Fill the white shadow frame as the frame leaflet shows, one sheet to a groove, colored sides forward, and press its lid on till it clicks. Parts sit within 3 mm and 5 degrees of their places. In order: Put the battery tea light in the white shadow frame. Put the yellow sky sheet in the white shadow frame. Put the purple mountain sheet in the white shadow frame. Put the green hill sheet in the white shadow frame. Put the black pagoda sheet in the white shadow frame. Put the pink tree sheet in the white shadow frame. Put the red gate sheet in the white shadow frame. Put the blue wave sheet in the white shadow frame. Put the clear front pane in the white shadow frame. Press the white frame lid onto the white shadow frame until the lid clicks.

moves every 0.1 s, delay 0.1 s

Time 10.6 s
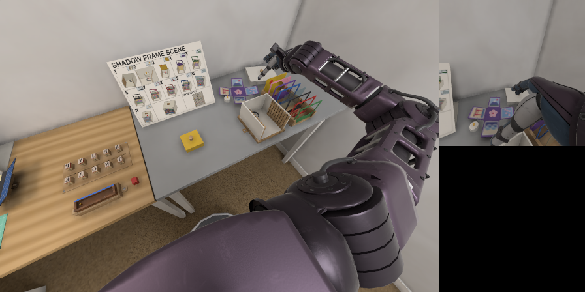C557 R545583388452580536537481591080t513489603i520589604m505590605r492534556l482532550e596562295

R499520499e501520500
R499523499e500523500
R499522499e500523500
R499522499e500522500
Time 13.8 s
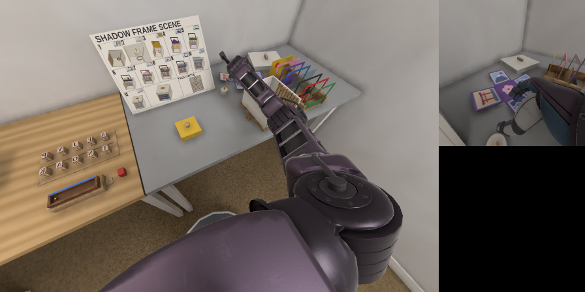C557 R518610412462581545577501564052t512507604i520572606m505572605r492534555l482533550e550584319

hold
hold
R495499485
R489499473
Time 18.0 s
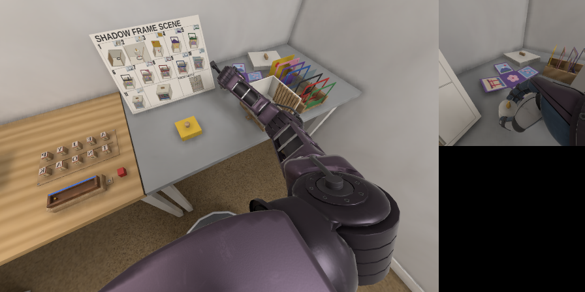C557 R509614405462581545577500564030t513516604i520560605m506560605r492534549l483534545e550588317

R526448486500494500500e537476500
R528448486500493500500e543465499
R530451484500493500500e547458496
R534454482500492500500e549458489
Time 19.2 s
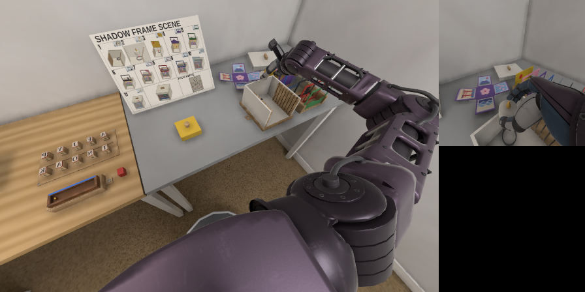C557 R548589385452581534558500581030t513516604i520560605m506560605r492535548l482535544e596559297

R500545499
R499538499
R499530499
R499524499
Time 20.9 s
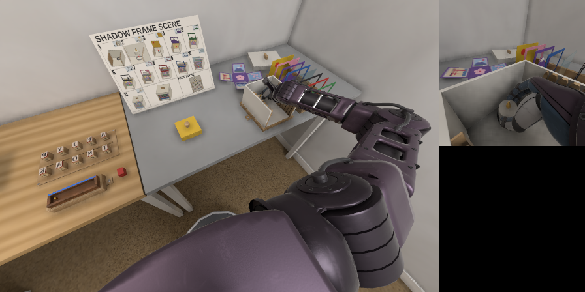C557 R549616385452581533557501582030t513516604i520560605m506560605r492535548l482535544e595567296

Rt500502500i500499500m500499500
Rt500499500i500501500m500501500
Rt500497500i500503500m500504500
Rt500495500i500505500m500506500
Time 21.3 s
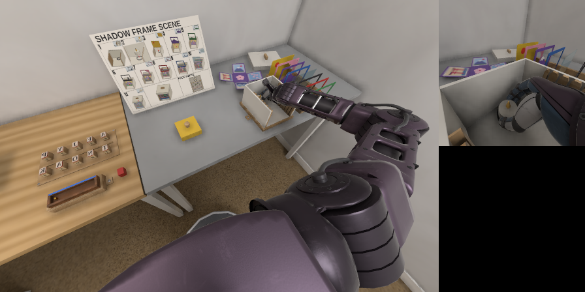C557 R549617385452581533557501582032t513515604i520560605m506560605r492535548l482535544e595567296

Rt500494500i500508500m500509500r500500502l500499503
Rt500497500i500506500
Rm499503500r500499505
hold
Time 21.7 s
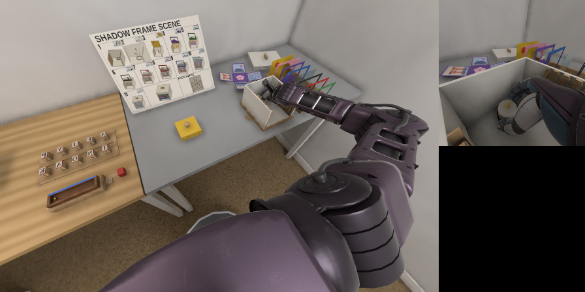C557 R549617384452581533557501582045t513510604i520567605m506568605r492535550l482534546e595567296

Rr500499504l500500501
Rl500500501
Rl500500501
Rl500500501
Rl500499502
R500494500
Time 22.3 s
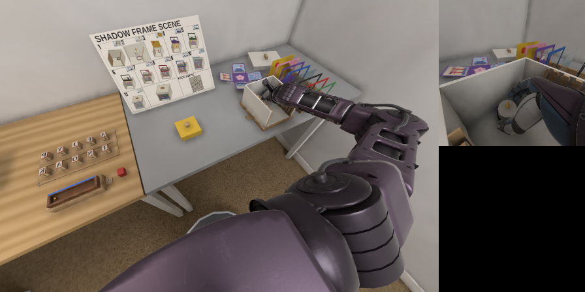C557 R549617384452581533557501582045t513510604i520568605m505569605r492534555l482534548e595567296

R500484499l500500501
R500472499501499500500l500500501
R500463497501496500500
R501459496500491500500
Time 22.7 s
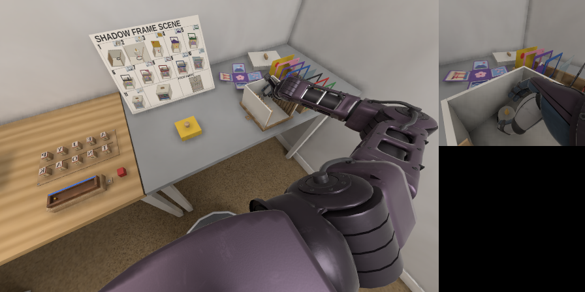C557 R549610384451581533557500582045t513510604i520568605m505569605r492534555l482533550e596565296

R502460493500485500500
R503461492500481500500
R503462492500480500500
R498464495501480498500t500512500i500488500m500488500
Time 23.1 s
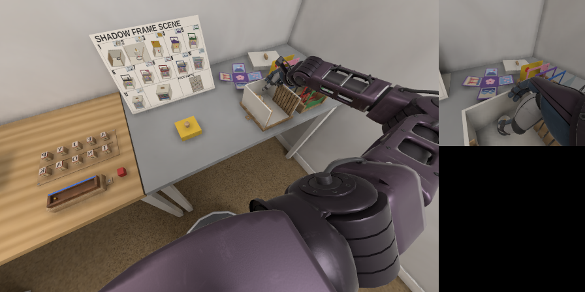C557 R550595382446581523539500592045t513510604i520568605m505569605r492534555l482533550e599556292

R491469499501480497500
R480477504502481494500t500512500i500488500m500488500
R468485511504482491500t500503500m500495500
R458492517506484488500t500503500i500496500m500496500e472522533
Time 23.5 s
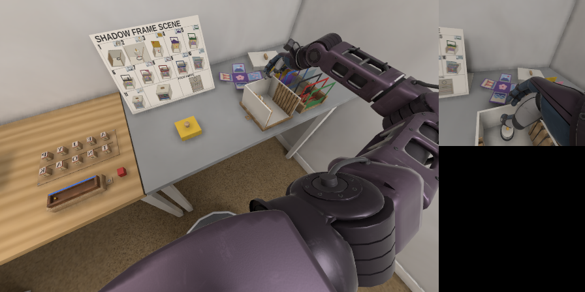C557 R546584382446584510514497599021t513522604i520556605m505556605r492534555l482533550e599555293

R453496521507486487500t500501500i500499500m501500500
R451498522507487486500t500504499i500497499m500498499l501500499
R452499521507488486500t500503500i500499500m500499500l501500500
R456498519506489487500t500503499i500498499m500498499
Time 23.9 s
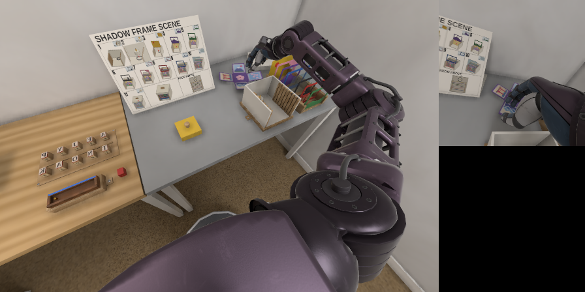C557 R529583390460591508493488599016t513524604i520553605m505554605r492534555l482533550e586563307

R464498515505491490500t501506498i499497499m500497499r500500498l500500498
R476499509504494493500t500500501i500501500m500500501r500500501l499500500
R489499503t500498501m500501501l500500501
R497499500501499499500l500500501
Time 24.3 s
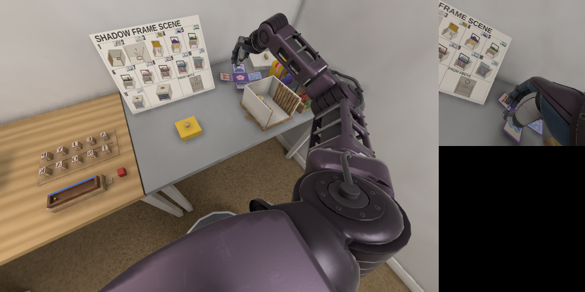C557 R517583396471595510480484597012t513527604i520552605m505552605r492534555l482533549e573565316

Rt500499500
hold
hold
B499496500
B498490500
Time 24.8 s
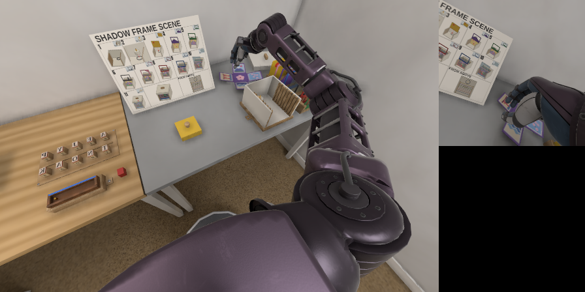C557 R517583396471595510480484597015t513526604i520553605m505553605r492534556l482533550e572565317

B497483500
B496476499
B494469499
B493463499
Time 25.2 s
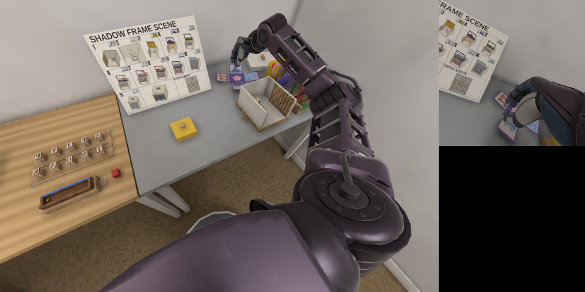C557 R517583396471595510480484597015t513526604i520553605m505553605r492534556l482533550e575565317

B492458500
B491452499
B490448499
B489444499
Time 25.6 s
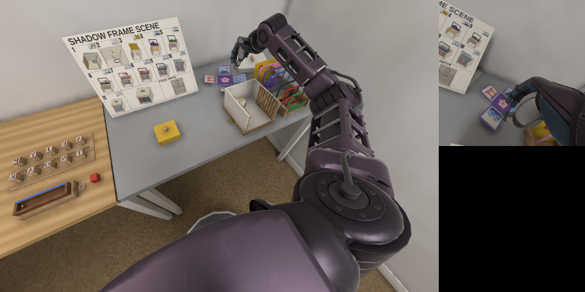C557 R517583396471595510480484597015t513526604i520553605m505553605r492534556l482533550e573565317

B488441499
B488440499
B488438499
B488436499
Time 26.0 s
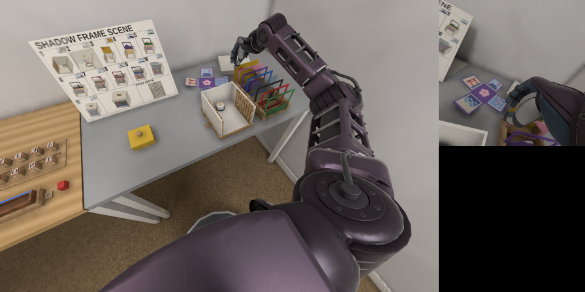C557 R517583396471595510480484597015t513526604i520553605m505553605r492534556l482533550e572565317

B488437499
B488438499
B489440499
B489443499
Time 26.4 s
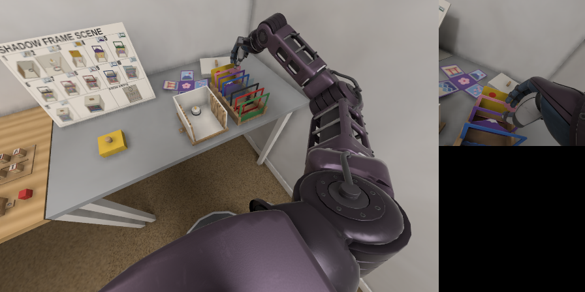C557 R517583396471595510480484597015t513526604i520553605m505553605r492534556l482533550e572565316

B490447499
B490450499
B491455499
B493461499
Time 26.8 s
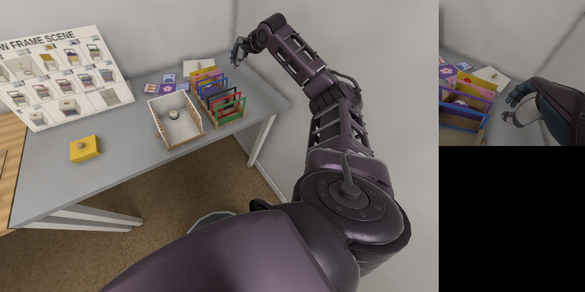C557 R517583396471595510480484597015t513526604i520553605m505553605r492534556l482533550e572565317

B494467500
B495473500
B496480500
B497486499
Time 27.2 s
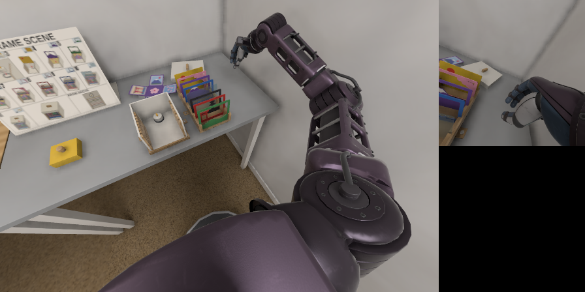C557 R516583396471595510480484597015t513526604i520553605m505553605r492534556l482533550e572565316

hold
hold
hold
hold
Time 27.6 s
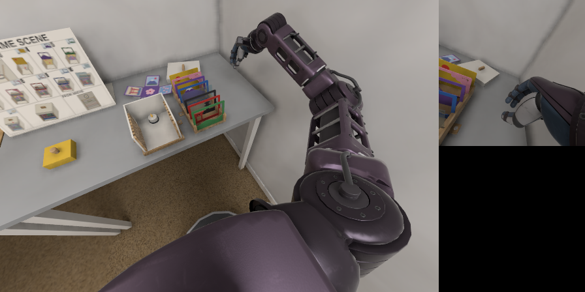C557 R516583396471595510480484597015t513526604i520553605m505553605r492534556l482533550e572565317

hold
hold
hold
hold
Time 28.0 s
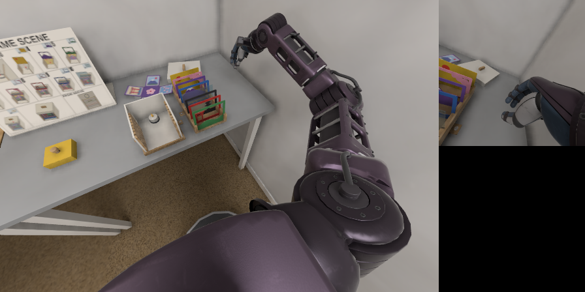C557 R517583396471595510480484597015t513526604i520553605m505553605r492534556l482533550e572565317

R485496501501498498500
R469493504502496496500
R453492506503495494500
R446493508503494493500
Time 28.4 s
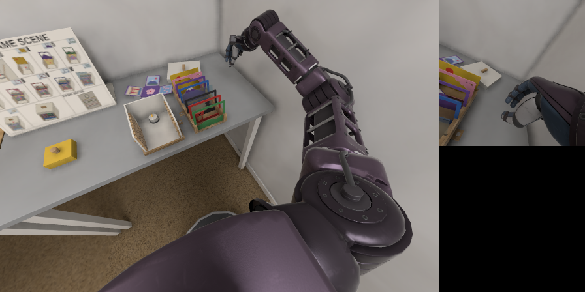C557 R510581397474596510476483596015t513526604i520553605m505553605r492534556l482533550e568565319

R443494508504493493500
R441496508504493493500
R441502507504493493500
R442507507504494493500
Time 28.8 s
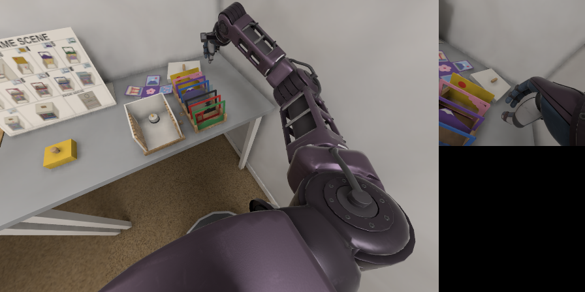C557 R488580401482598512466482592015t513526604i520553605m505553605r492534556l482533550e550563326

R443512508504494493500
R446516507504494494500
R459525505504495495500
R473531503503496497500
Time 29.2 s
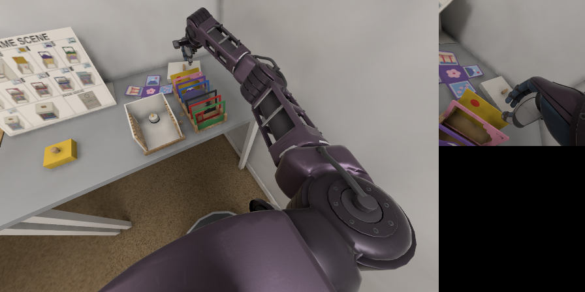C557 R467585405489598515457482588015t513526604i520553605m505553605r492534556l482533550e528560327

R487531502502498498500
R495523500
R499512499
hold
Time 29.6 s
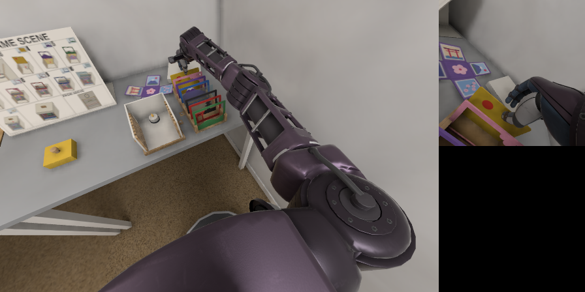C557 R462596406491598517454481587015t513526604i520553605m505553605r492534556l482533550e519563326

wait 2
R500500499
Rt500505500i500496500m500495500
R500500498
R500499498i500496500m500495500
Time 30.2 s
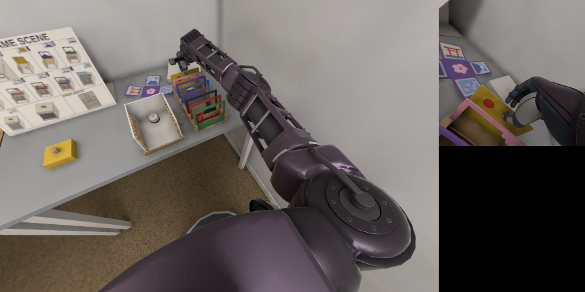C557 R462597406491598517454481587013t513526604i520553605m505553605r492534556l482533550e519563325

Rt500504500i500495500m500495500
Rt500504500m500495500
Rt500504500i500495500m500495500
Rt500504500i500495500m500496500
